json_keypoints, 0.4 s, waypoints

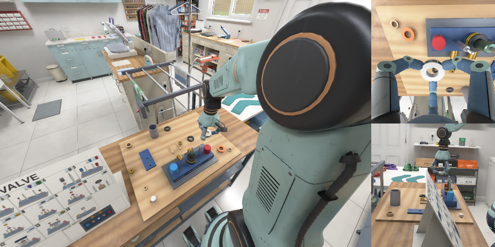R 332 -150 158, 0 -1 -100, 51 86 -1, 39, tips 0 -29 133, 24 13 132, -23 13 132. Base. Camera 43 165 634, 60 -39 -69, -55 -84 0
{"arm": {"points": [332.1, -149.2, 277.8, 317.0, -175.7, 158.0, 347.4, -124.7, 157.6], "thumb": [0.0, -29.1, 132.9], "index": [24.0, 12.5, 131.8], "middle": [-23.5, 13.1, 131.8]}, "base": [0.0, 0.0, 0.000]}

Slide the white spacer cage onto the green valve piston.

{"arm": {"points": [307.0, -67.4, 331.4, 294.8, -87.4, 211.6, 317.6, -48.9, 211.2], "thumb": [0.0, -20.1, 127.9], "index": [11.0, 6.5, 124.8], "middle": [-11.5, 5.1, 124.8]}, "base": [-0.1, 0.2, 0.000]}
